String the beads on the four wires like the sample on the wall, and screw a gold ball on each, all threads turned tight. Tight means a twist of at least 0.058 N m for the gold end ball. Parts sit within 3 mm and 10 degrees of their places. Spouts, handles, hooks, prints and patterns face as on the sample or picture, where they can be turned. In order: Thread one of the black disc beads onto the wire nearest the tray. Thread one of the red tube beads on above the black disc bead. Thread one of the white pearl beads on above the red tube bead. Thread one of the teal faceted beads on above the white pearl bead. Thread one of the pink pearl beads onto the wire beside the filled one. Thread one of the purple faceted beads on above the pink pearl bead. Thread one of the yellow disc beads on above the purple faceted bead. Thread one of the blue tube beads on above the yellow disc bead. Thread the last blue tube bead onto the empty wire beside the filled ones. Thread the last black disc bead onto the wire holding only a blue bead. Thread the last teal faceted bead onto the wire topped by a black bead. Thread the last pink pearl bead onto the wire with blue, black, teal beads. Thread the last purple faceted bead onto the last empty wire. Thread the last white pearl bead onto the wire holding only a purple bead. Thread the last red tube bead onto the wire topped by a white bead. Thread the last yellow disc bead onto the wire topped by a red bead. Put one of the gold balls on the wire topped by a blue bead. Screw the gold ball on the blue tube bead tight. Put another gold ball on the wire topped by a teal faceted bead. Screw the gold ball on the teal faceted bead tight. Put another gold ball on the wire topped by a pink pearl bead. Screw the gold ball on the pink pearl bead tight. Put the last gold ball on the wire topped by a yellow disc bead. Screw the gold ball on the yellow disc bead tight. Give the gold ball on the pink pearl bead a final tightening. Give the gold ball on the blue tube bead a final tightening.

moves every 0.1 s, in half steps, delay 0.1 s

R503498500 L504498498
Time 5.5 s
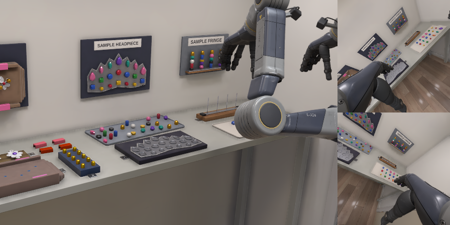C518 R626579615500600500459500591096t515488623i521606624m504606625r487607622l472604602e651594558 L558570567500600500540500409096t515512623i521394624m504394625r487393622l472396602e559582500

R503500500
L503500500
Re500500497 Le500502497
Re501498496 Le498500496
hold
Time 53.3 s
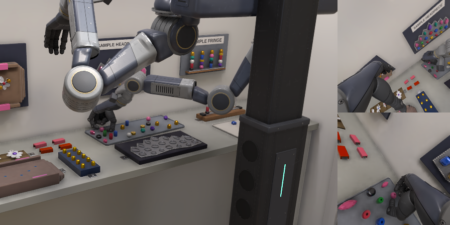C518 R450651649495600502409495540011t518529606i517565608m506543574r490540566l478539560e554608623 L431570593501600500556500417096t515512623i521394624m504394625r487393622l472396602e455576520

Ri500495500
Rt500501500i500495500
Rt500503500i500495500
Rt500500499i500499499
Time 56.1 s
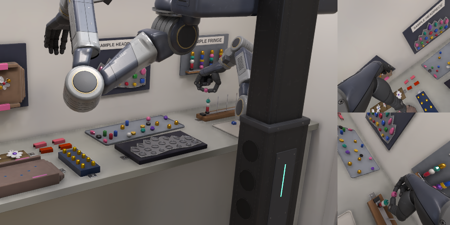C518 R551625705495600503409494540004t517533606i518560608m506544564r490543557l478541552e580618634 L431570593501600500556500417096t515512623i521394624m504394625r487393622l472396602e455576520

R546506523
R524506512
R510504503
hold
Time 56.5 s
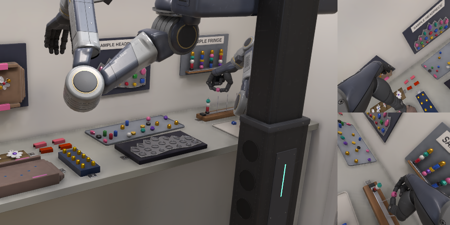C518 R561626711495600503409495540004t517533606i518560608m506544564r490543557l478541552e580617639 L431570593501600500556500417096t515512623i521394624m504394625r487393622l472396602e455576520

hold
hold
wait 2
R503508500
R506520500
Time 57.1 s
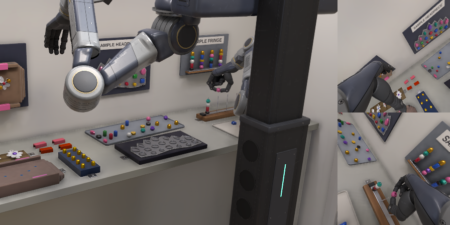C518 R562626711495600503409495540004t517533606i518560608m506544564r490543557l478541552e580617639 L431570593501600500556500417096t515512623i521394624m504394625r487393622l472396602e455576520

R506524500499500502500
R503524500
R501528498
R501536498
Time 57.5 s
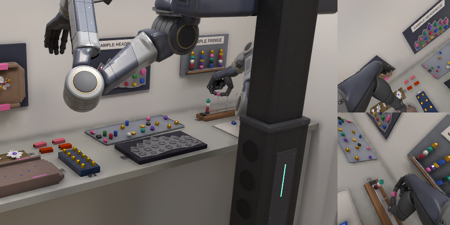C518 R562631711495600502409495541004t517533606i518560608m506544564r490543557l478541552e581618637 L431570593501600500556500417096t515512623i521394624m504394625r487393622l472396602e455576520

R503550500
R503560500
R501550498
R501534498t500502499i500497499
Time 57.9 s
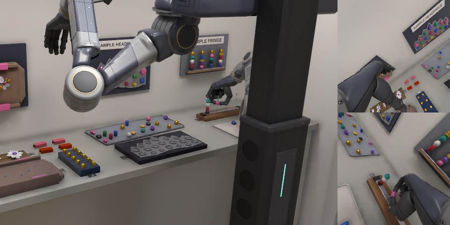C518 R562642711495600502409495541004t517533606i518560608m506544564r490543557l478541552e584619632 L431570593501600500556500417096t515512623i521394624m504394625r487393622l472396602e455576520

R501518498t500501500i500499500
Rt500499500i500501500
Rt500497500i500502499
Rt500496499i500503499
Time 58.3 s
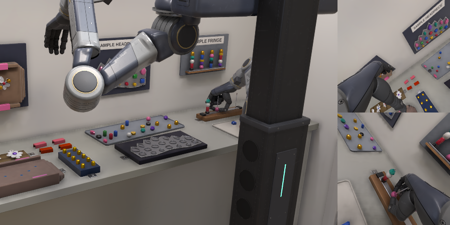C518 R562647711495600502409495541005t517532606i518561608m506544564r490543557l478541552e586620630 L431570593501600500556500417096t515512623i521394624m504394625r487393622l472396602e455576520

Rt500495501i500504500
Rt500496500i499506500m500499504r500500503l500499503
Rm500500506r500500504
R503496500m500499507r500499504
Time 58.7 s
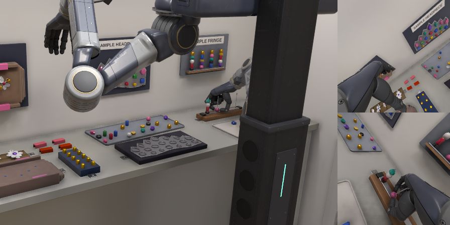C518 R562647711495600502409495541012t517527607i518565608m506544565r490543557l478541553e586620630 L431570593501600500556500417096t515512623i521394624m504394625r487393622l472396602e455576520

R503478500m500500506r500500503l500500502
R501456498r500497504
R501434498r500498504l500500502e477492527
R498422496m500500501
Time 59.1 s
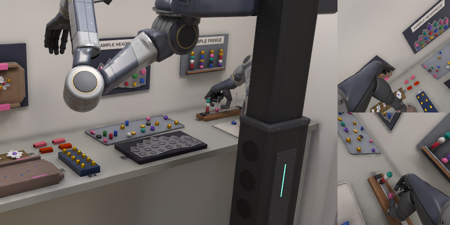C518 R562642711495600502409494540014t517526606i517568607m506543573r490542562l478540556e585619632 L431570593501600500556500417096t515512623i521394624m504394625r487393622l472396602e455576520

R474438478500494500500r500500502l500500502
R451466459500488500500
R427488441500482500500
R412500428500480500500l501499502
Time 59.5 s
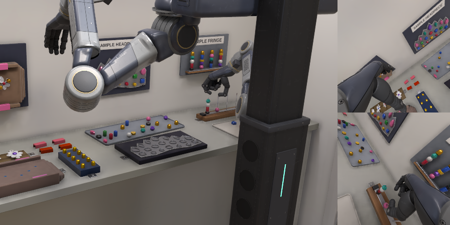C518 R556629706495600502407494536014t517526606i517568608m506543574r490540566l478540558e581618634 L431570593501600500556500417096t515512623i521394624m504394625r487393622l472396602e455576520

R406506423499478502500
R406508423499478502500
R404512424500478500500
R406516426500478500500
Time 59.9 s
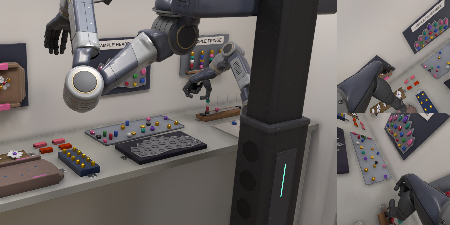C518 R535630690495600501402495521014t517526606i517568608m506543574r490540566l479539560e586620626 L431570593501600500556500417096t515512623i521394624m504394625r487393622l472396602e455576520

R407520424499478502500
R409524425499478502500
R410528427500480503500
R413532429500480503500
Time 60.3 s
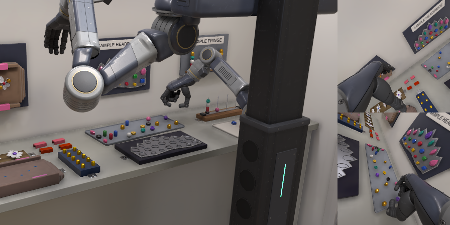C518 R514634673495600500400495504014t517526606i517568608m506543574r490540566l479539560e587620624 L431570593501600500556500417096t515512623i521394624m504394625r487393622l472396602e455576520

R428536439499484502500
R447538455500488500500
R469532474502492501500
R489520491
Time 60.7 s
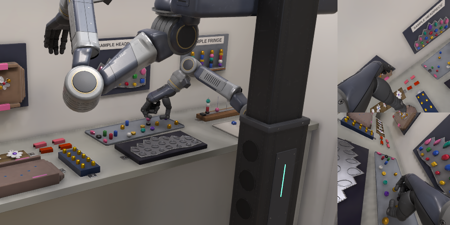C518 R497642659496600499400496491014t517526606i517568608m506543574r490540566l479539560e584620624 L431570593501600500556500417096t515512623i521394624m504394625r487393622l472396602e455576520

R500508497
R503502500
hold
hold
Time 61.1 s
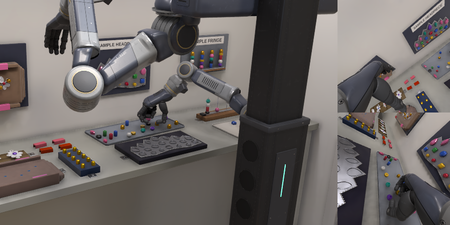C518 R495645658495600500401495490014t517526606i517568608m506543574r490540566l479539560e585620624 L431570593501600500556500417096t515512623i521394624m504394625r487393622l472396602e455576520

hold
R503510500
R503520500
R503524500
R503522500t500504500i500496500
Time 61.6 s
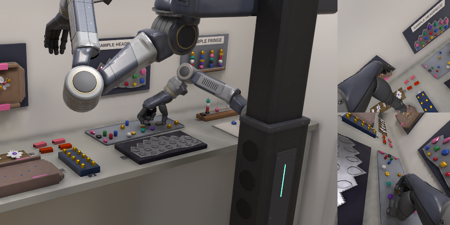C518 R495648658495600500401495490014t517526606i517568608m506543574r490540566l479539560e585620624 L431570593501600500556500417096t515512623i521394624m504394625r487393622l472396602e455576520

R503516500t500505500i500495500
R501508498
Ri500495500
Ri500495500
